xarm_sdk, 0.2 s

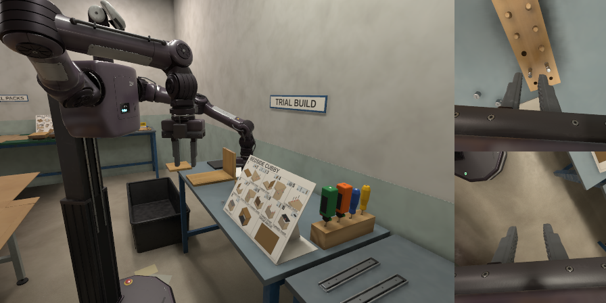R 444 -290 367, 0 0 -100, 100 0 0, 36. L 614 292 101, 0 0 -100, 100 0 0, 22. Base. Camera 620 -910 556, -9 97 -24, 100 9 0
right.set_servo_cartesian([444.0, -290.5, 366.9, -180.0, -0.1, 89.9])
right.set_gripper_position(278)
left.set_servo_cartesian([613.9, 291.6, 101.3, -180.0, 0.2, 89.9])
left.set_gripper_position(168)
base.move(0.0, 0.0, 0.0)

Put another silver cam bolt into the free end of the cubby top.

right.set_servo_cartesian([444.2, -290.5, 366.8, -180.0, -0.1, 89.9])
left.set_servo_cartesian([614.3, 291.4, 100.1, -180.0, 0.2, 89.9])
